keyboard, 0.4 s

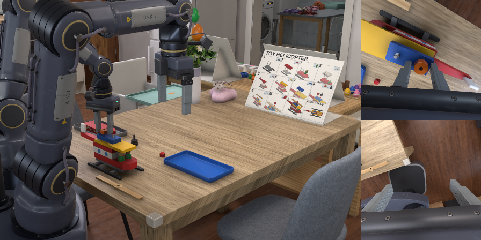R -16 336 1124, 0 100 0, 50 0 -87, 110. L -265 561 1560, 0 100 0, -91 0 41, 36. Base. Camera 693, 0 32 95, 100 0 0

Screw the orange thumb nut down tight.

L> a1 q44
